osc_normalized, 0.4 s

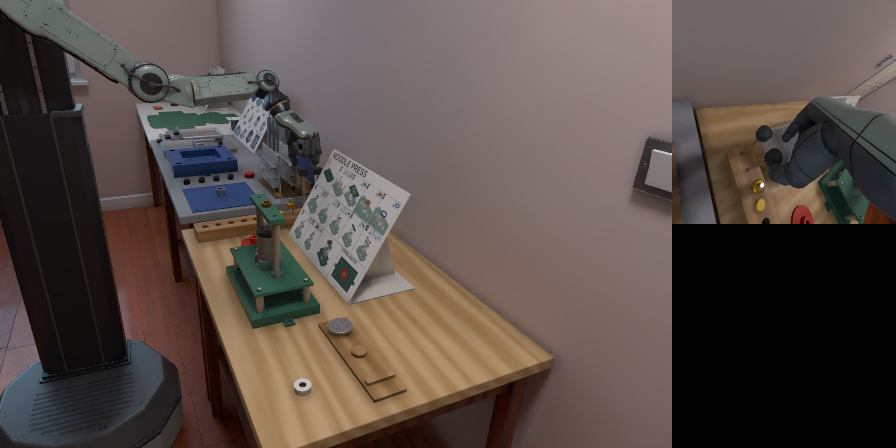R 53 743 967, 0 0 -100, 76 65 0, 28, tips 20 24 149, 19 89 150, 8 53 89, -13 48 79. Base. Camera 1431 277 1397, -84 36 -40, 38 93 3

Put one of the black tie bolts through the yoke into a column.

[0.006, -0.004, -0.135, 0.000, 0.000, 0.000, 0.52, 0.000, 0.000, 0.000, 0.000, 0.000, 0.000, 0.000, 0.000, 0.000, 0.000, 0.000, 0.000, 0.000, 0.000, 0.000]
